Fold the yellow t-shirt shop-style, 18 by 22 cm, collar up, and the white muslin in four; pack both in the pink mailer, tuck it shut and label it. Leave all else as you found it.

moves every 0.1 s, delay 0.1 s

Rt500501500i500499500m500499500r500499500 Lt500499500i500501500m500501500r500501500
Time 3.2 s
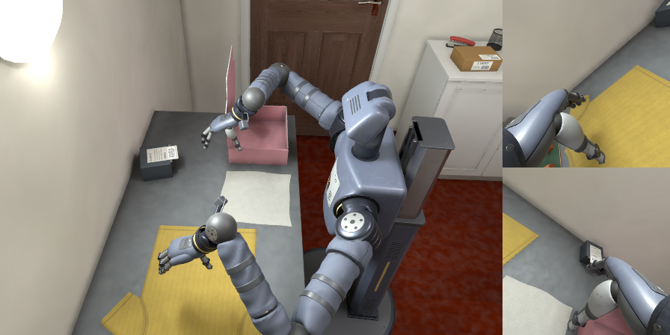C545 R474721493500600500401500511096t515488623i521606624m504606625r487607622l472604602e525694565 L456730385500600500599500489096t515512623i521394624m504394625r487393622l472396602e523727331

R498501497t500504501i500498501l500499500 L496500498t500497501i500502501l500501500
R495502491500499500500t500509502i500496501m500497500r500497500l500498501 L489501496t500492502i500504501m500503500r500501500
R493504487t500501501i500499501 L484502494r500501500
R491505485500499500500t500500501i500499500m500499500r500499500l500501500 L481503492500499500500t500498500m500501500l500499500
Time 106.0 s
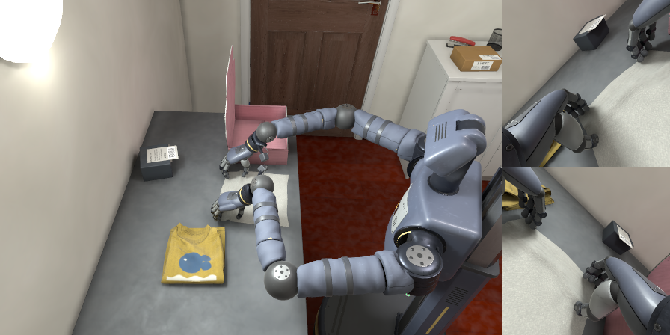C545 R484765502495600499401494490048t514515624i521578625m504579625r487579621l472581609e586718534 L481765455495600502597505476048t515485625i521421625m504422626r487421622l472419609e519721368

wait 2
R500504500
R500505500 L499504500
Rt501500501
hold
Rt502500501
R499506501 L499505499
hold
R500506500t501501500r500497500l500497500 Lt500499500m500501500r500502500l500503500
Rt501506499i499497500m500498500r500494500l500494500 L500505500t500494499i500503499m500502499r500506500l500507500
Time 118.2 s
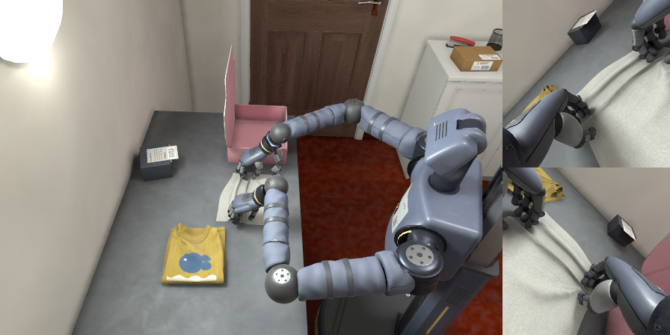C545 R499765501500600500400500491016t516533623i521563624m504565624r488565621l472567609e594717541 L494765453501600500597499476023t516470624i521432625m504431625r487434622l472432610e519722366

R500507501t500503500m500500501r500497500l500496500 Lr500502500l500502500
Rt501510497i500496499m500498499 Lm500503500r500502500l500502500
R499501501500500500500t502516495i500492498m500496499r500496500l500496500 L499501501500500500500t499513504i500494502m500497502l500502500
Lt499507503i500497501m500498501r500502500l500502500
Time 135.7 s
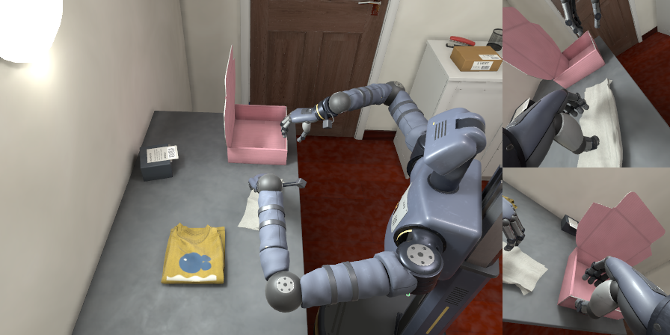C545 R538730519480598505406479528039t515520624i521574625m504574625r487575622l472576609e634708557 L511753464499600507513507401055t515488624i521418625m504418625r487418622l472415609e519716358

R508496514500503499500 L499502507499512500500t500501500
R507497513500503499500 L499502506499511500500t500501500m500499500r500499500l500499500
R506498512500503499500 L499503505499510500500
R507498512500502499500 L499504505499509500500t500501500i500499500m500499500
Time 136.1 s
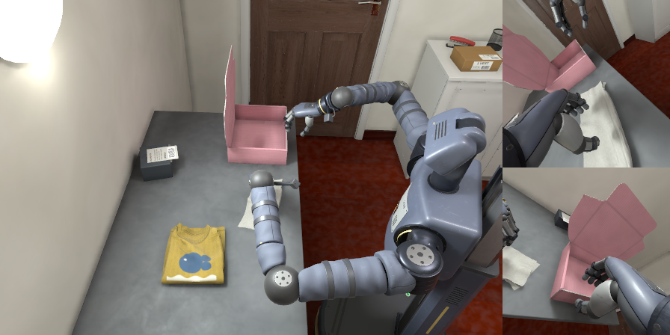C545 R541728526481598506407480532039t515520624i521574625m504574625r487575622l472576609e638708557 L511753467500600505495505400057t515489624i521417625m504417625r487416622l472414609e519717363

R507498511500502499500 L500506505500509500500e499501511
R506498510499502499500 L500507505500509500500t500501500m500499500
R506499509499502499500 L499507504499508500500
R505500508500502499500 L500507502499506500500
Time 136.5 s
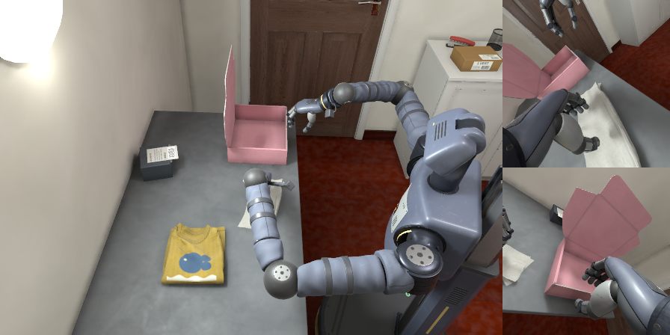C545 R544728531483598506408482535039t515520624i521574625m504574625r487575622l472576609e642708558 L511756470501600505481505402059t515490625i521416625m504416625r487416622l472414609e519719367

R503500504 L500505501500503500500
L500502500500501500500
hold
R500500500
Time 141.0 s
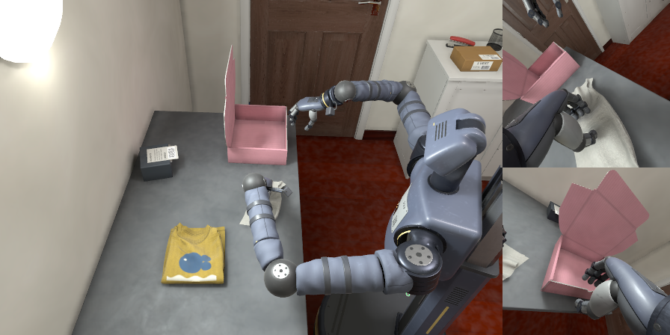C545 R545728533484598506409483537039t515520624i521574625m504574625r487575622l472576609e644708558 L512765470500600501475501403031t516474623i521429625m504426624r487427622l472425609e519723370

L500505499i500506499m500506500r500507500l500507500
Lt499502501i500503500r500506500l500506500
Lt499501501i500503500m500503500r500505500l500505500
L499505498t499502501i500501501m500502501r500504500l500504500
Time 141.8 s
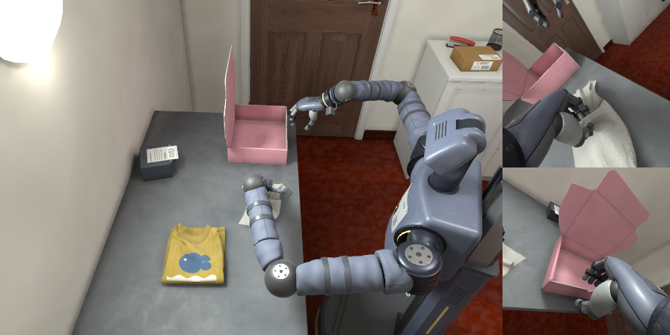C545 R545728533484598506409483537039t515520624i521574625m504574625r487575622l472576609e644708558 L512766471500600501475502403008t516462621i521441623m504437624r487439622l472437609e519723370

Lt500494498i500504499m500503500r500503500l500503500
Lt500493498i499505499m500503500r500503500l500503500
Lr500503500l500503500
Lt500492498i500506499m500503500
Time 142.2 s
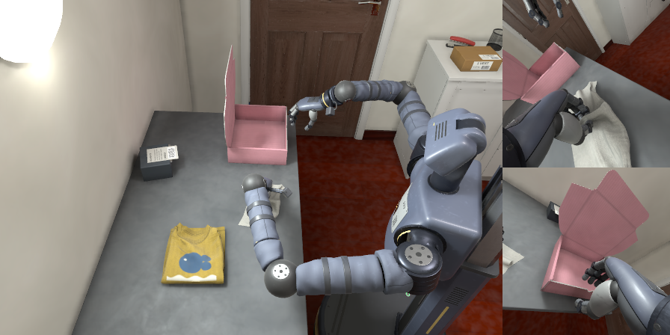C545 R545728533484598506409483537039t515520624i521574625m504574625r487575622l472576609e644708558 L512766471500600502475502403001t516458621i521444623m504441623r487442622l472440609e519723370

Li500507498r500502500l500502500
Lt501491497m500503500r500502500l500502500
Lt501490496i499508497m500503499r500503500l500502500
Ll500502500
L499505499
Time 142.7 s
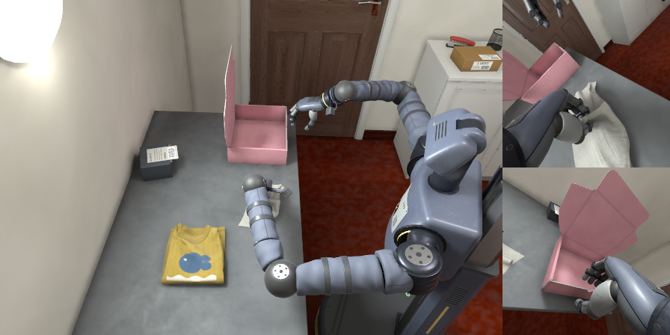C545 R545728533484598506409483537039t515520624i521574625m504574625r487575622l472576609e644708558 L512766471501600501475502403000t516458621i521444624m504444624r487446622l472444609e519723370

L499505499m501503499
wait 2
L499502499
L499498499
L499493499t501490496i500509497
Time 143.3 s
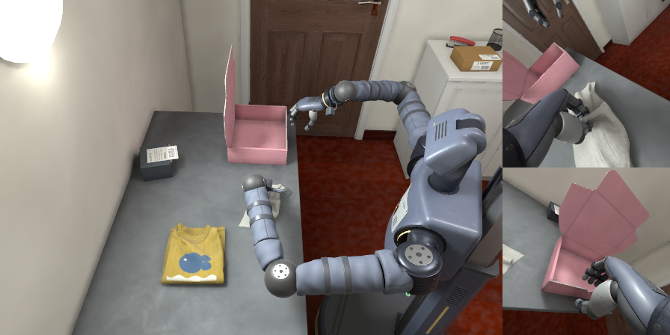C545 R545728533484598506409483537039t515520624i521574625m504574625r487575622l472576609e644708558 L512765470501600501475501403000t516458621i520444624m505444624r487447622l472445609e519723370

L500488499l500501500
L501486500
L500486500t501489496i500509497m500503499r500501500
L500486500501500500500
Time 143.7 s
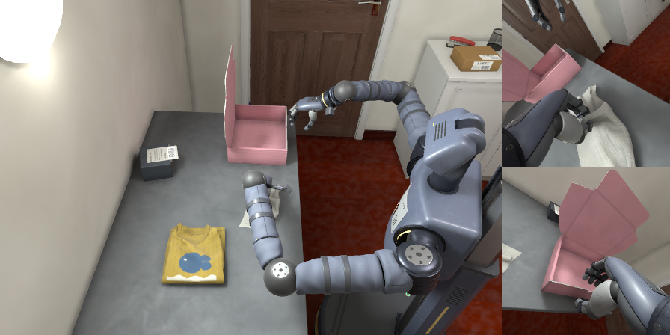C545 R545728533484598506409483537039t515520624i521574625m504574625r487575622l472576609e644708558 L511761470500600501475501403000t516458621i521444624m505445624r487447622l472446610e519721370

L500487499502500499500
L500489499i499510497l500501500
L500492500501500500500t501488496m500504499
L500495501r500501500
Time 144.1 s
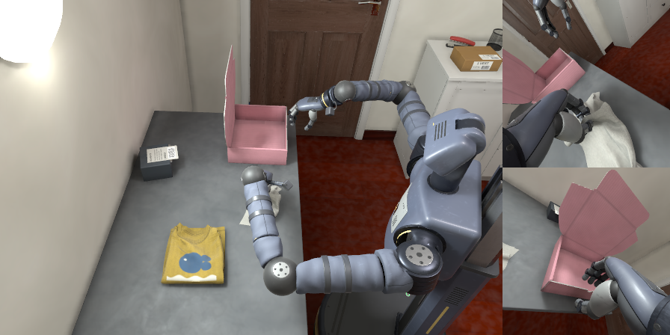C545 R545728533484598506409483537039t515520624i521574625m504574625r487575622l472576609e644708558 L511756470501600502475503403000t516458622i521444625m504445624r487448622l472446609e519720370

Li499510496
Lt501487495i499511496m500504499r500502500l500501500
hold
L500499500i500512496l500501500
L500495500501500500500t501486495m500504498l500501500
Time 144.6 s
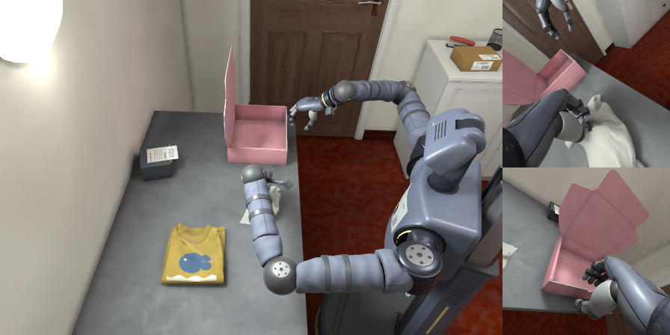C545 R545728533484598506409483537039t515520624i521574625m504574625r487575622l472576609e644708558 L511755470501600503475503403000t516458622i520444625m504446625r487450622l472447610e518719370

L500491501
L500488502502500500500t501485494m500505498r500501500l500501500
L500485503502500499500i499513495
L500483504502499499500
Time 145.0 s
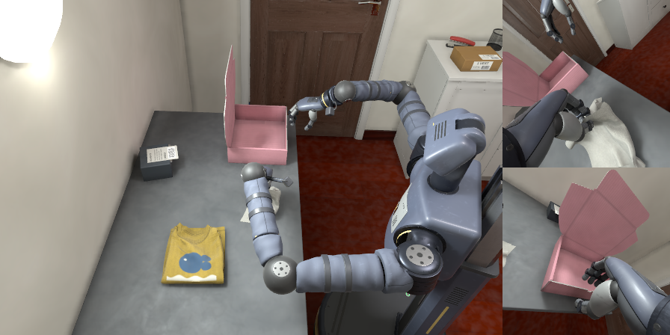C545 R545728533484598506409483537039t515520624i521574625m504574625r487575622l472576609e644708558 L511751471501600505475505403000t517458623i521444626m504446625r487450622l472448610e518718370

L499482505502499500500l500501500e499489503
L499481504502500500500
L500481505503500499500
L499481505503500499500
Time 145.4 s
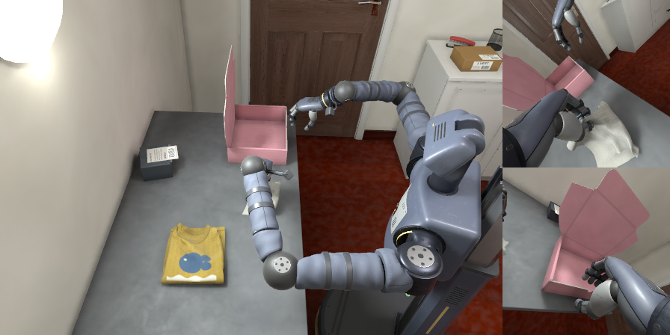C545 R545728533484599506409483537039t515520624i521574625m504574625r487575622l472576609e644709558 L511743473502600508476508403000t517458623i522444626m504447625r487451622l472449610e518714371

L499483505502500499500
L499484505502500500500
L498484505502500500500
L498486504502500499500
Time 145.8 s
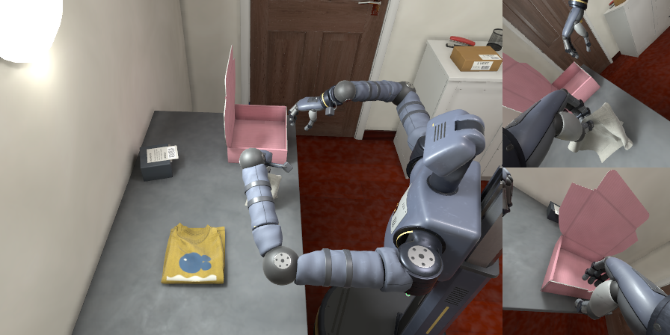C545 R545728533484598506409483537039t515520624i521574625m504574625r487575622l472576609e644709558 L511736475503599512476512404000t517458623i522444626m504447625r487451622l472450610e518712373

L499490504
L499495502501500500500
L500498501
hold
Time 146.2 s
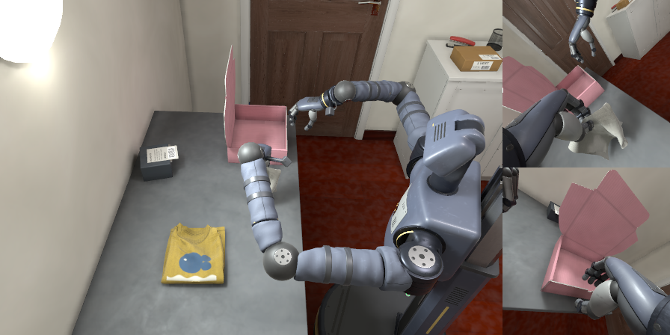C545 R545728533484599506409483537039t515520624i521574625m504574625r487575622l472576609e644709558 L510731477504599514476514404000t517458623i522444626m504447625r487451622l472450610e518711375

hold
hold
hold
L499499496499500500500
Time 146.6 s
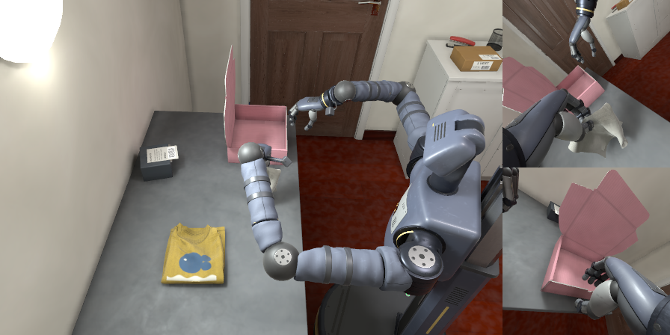C545 R545728533484599506409483537039t515520624i521574625m504574625r487575622l472576609e644709558 L510731477503599514476514404000t517458623i522444626m504447625r487451622l472450610e518711375

L499499493498499501500
L499499491497498501500
L498499491497498500500
L498498490497498500500
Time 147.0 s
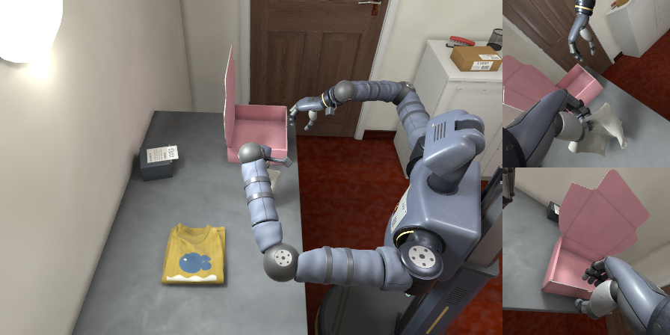C545 R545728533484599506409483537039t515520624i521574625m504574625r487575622l472576609e644709558 L510731475502599511477511403000t517458623i522444626m504447625r487451622l472450610e518710373

L498499489496498501500
L498499488496497501500
L498499488496497501500e500491493
L497499487495497501500
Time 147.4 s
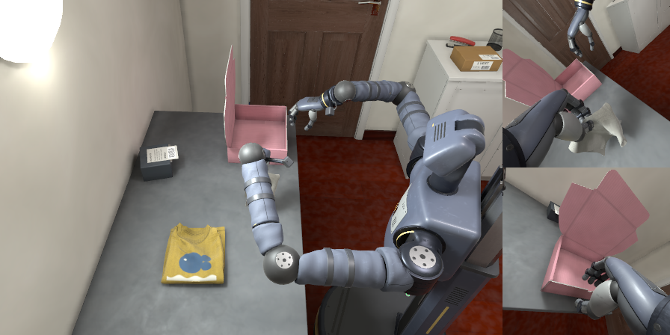C545 R545728533484599506409483537039t515520624i521574625m504574625r487575622l472576609e644709558 L509730470501600506481506402000t517458623i522444626m504447625r487451622l472450610e518708371

L498499487495497501500
L498500486495497501500
L497500485496498501500
L497501485496498500500
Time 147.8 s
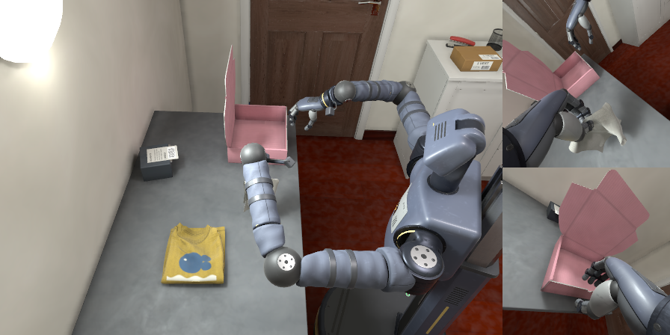C545 R545728533484599506409483537039t515520624i521574625m504574625r487575622l472576609e644708558 L508730464500600499485499401000t517458623i522444626m504447625r487451622l472450610e518705367

L498501485495497500500
L498501484495497501500
L498502486494497501500
L499507491493497501500
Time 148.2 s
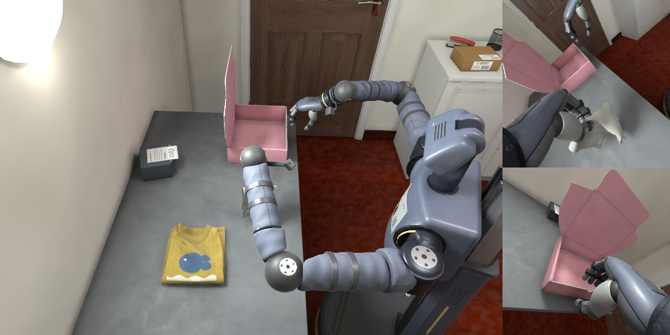C545 R545728533484599506409483537039t515520624i521574625m504574625r487575622l472576609e644708558 L506731457499600492489492401000t517458623i522444626m504447625r487451622l472450610e519704363

L499511497492497501500
L500514503493499500500
L501514508494500500500
L502512512495500501500
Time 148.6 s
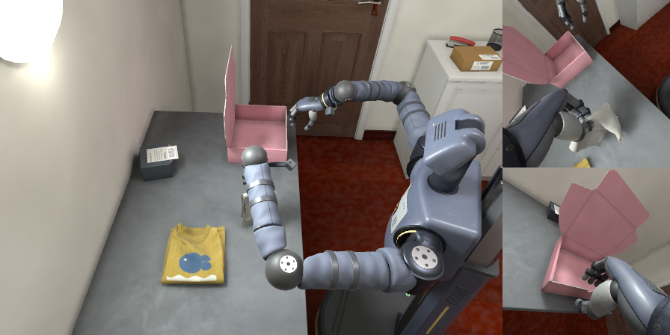C545 R545728533484598506409483537039t515520624i521574625m504574625r487575622l472576609e644708558 L506735454499598481493481402000t517458623i522444626m504447625r487451622l472450610e519703365

L502507515496500501500e500495520
L502504516496500500500e501494520
L502504517497500500500
L502506516497500501500
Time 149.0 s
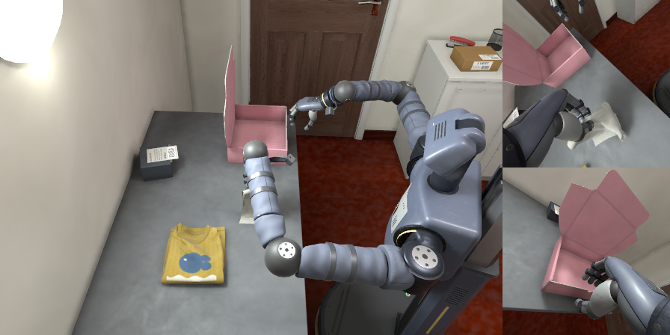C545 R545728533484598506409483537039t515520624i521574625m504574625r487575622l472576609e644708558 L507738460498597474493474404000t517458623i522444626m504447625r487451622l472450610e519701374

L502507515
L501507514498500500500
L501508514498500500500
L501508513498500501500
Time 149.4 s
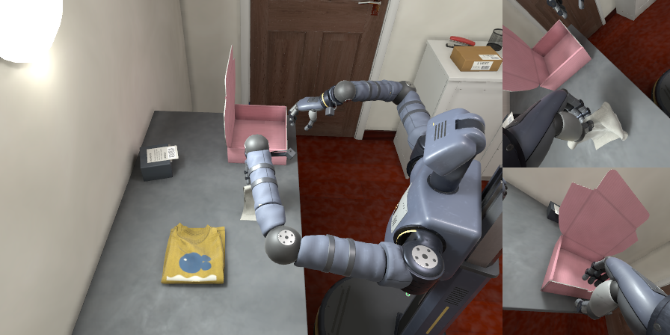C545 R545728533484598506409483537039t515520624i521574625m504574625r487575622l472576609e644708558 L507741467498596471493471405000t517458623i522444626m504447625r487451622l472450610e519702382

L501508512
L502508511499500500500
L501509510499500500500
L501508509499500500500
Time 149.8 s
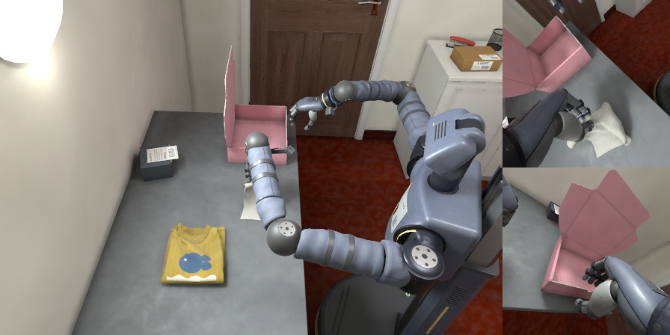C545 R545728533484598506409483537039t515520624i521574625m504574625r487575622l472576609e644708558 L508745472498595468493468405000t517458623i522444626m504447625r487451622l472450610e520703388

L501508508
L501507508
L500507507499500500500
L500507506
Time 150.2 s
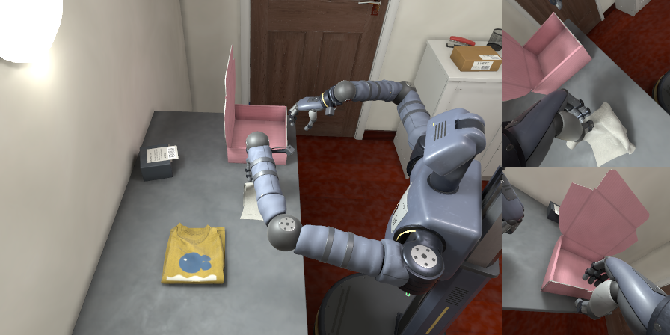C545 R545728533484598506409483537039t515520624i521574625m504574625r487575622l472576609e644708558 L508749476498594467493467406000t517458623i522444626m504447625r487451622l472450610e521704393

L500506505
hold
hold
L500500500
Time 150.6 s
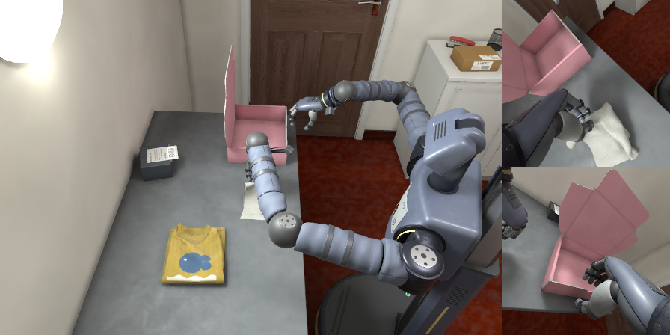C545 R545728533484598506409483537039t515520624i521574625m504574625r487575622l472576609e644708558 L508751478498594466493466406000t517458623i522444626m504447625r487451622l472450610e522706395

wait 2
L501503502499500500500
L501507504
L501510506498500500500
L501511507498500501500
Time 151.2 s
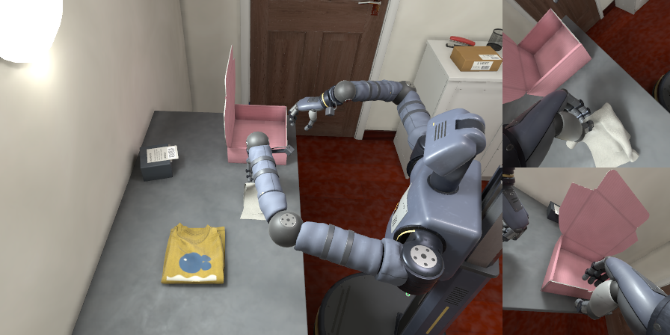C545 R545728533484598506409483537039t515520624i521574625m504574625r487575622l472576609e644708558 L508753479498594466493465406000t517458623i522444626m504447625r487451622l472450610e522706397

L501513507497500501500e504502513
Re500501500 L500514507497500500500e505503513
L500514506498500500500e504503513
L500513505497500500500
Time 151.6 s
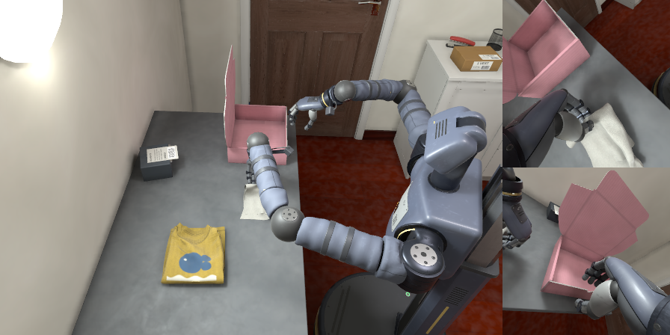C545 R545727533484598506409482537039t515520624i521574625m504574625r487575622l472576609e644708558 L508758482497592462493462408000t517458623i522444626m504447625r487451622l472450610e524707402

L500510504
L501510502498500501500
L500506501
L500502500
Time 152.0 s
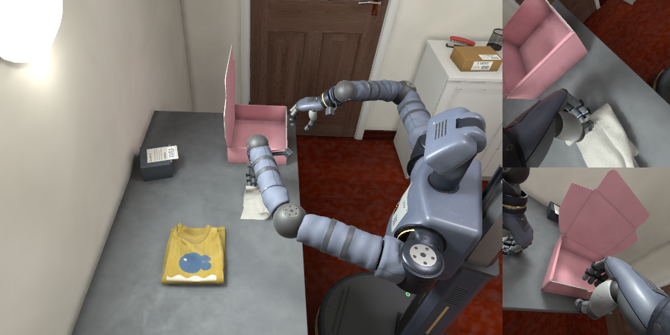C545 R545728533484598506409483537039t515520624i521574625m504574625r487575622l472576609e644708558 L508763484497591458494458409000t517458623i522445626m504447625r487451622l472450610e526709406

hold
hold
L500494498502500500500
L500489497503500499500
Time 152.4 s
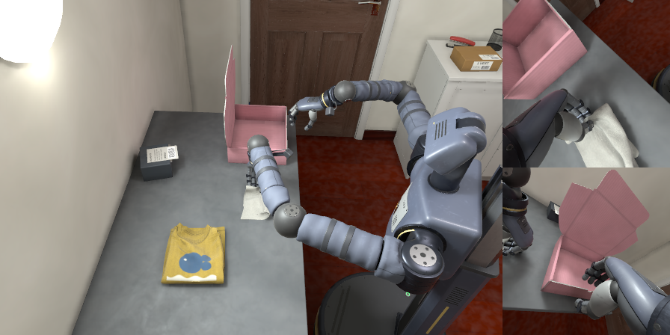C545 R545728533484598506409483537039t515520624i521574625m504574625r487575622l472576609e644708558 L508764484497591458494458410000t517458623i522445626m504447625r487451622l472450610e526710406

L499487496503500499500
L500486495504500500500
L499485494504500500500
L499484493505500499500
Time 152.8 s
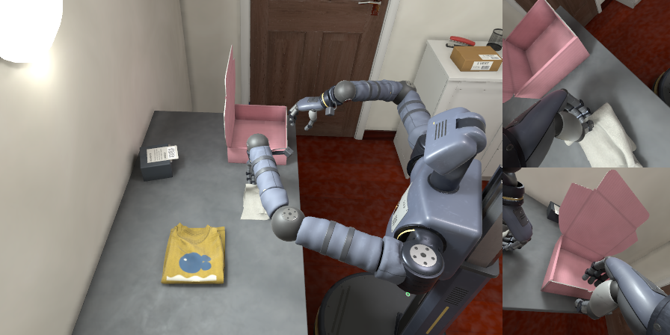C545 R545728533484599506409483537039t515520624i521574625m504574625r487575622l472576609e644708558 L508758482497593463494463407000t517458623i522445626m504447625r487451622l472450610e524708401

L499483491505500499500
L499483489505500499500
L499483488506500499500
L499482488506500500500
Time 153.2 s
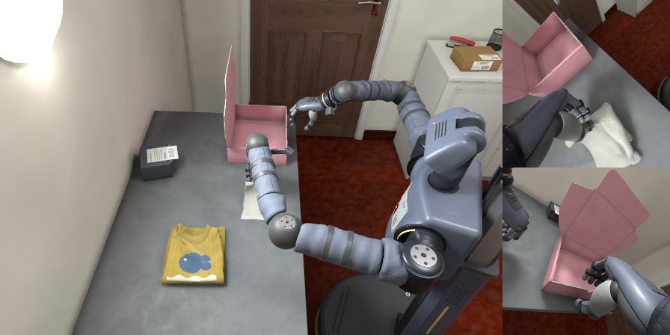C545 R545728533484599506409483537039t515520624i521574625m504574625r487575622l472576609e644708558 L508751479498595470493470405000t517458623i522445626m504447625r487451622l472450610e521706394

L499482487506500500500e496493476
Re500501500 L498482486506500499500
L497481485506500499500
L497480485507499499500
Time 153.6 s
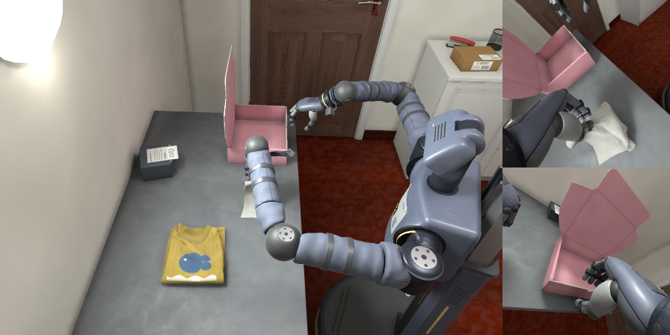C545 R545728533484599506409483537039t515520624i521574625m504574625r487575622l472576609e644709558 L507744473498598479493479403000t517458623i522444626m504447625r487451622l472450610e519704384

L496481484507499499500
L493481484507500499500
L492481484507500499500
L490481484508499499500
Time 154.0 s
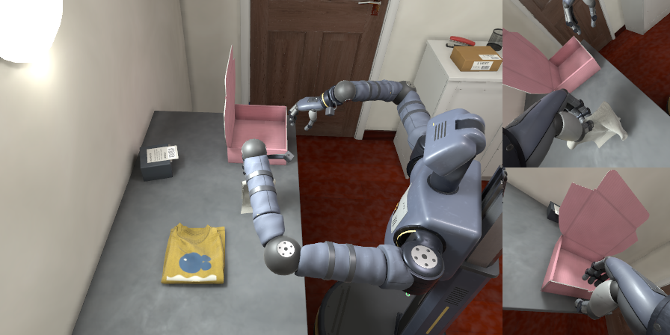C545 R545728533484598506409483537039t515520624i521574625m504574625r487575622l472576609e644708558 L505735467499599490494490401000t517458623i522444626m504447625r487451622l472450610e518703373

L488483485508499500500
L485485487507498500500
L481487490506498499500
L477490493505498499500
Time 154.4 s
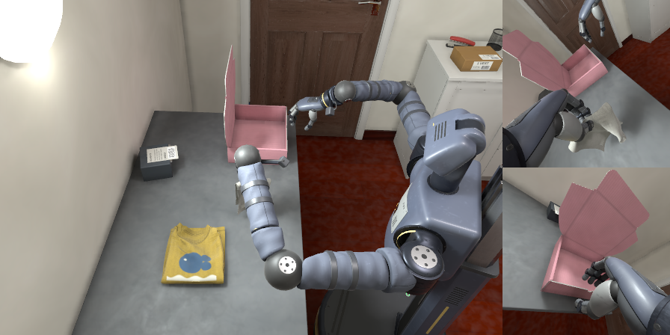C545 R545728533484598506409483537039t515520624i521574625m504574625r487575622l472576609e644708558 L500727461500600501496501400000t517458623i522444626m504447625r487451622l472450610e519704365

L476492495504498500500
L476492496504498500500
L476493497504499500500
L475494497503499500500
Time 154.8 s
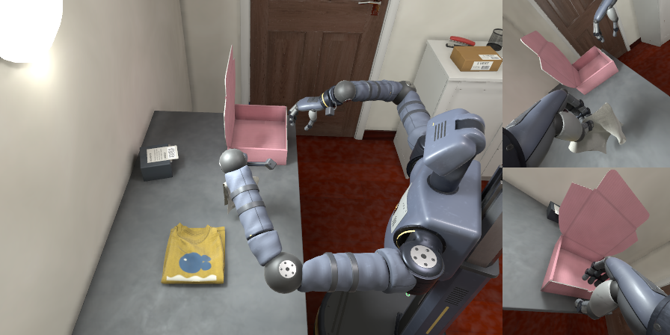C545 R545728533484598506409483537039t515520624i521574625m504574625r487575622l472576609e644708558 L490723459500600509499509400000t517458623i522444626m504447625r487451622l472450610e519705364

L475495496503498500500
L476495495504498501500
L477497494504498501500e500497501
L478498493504498500500
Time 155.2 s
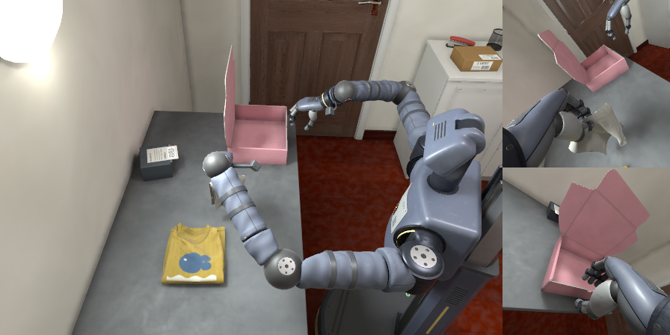C545 R545728533484598506409483537039t515520624i521574625m504574625r487575622l472576609e644708558 L479721457500599514501514401000t517458623i522444626m504447625r487451622l472450610e518705366

L479499491504499500500
L480500490504500500500
L481500488504500500500
L483501487504500501500
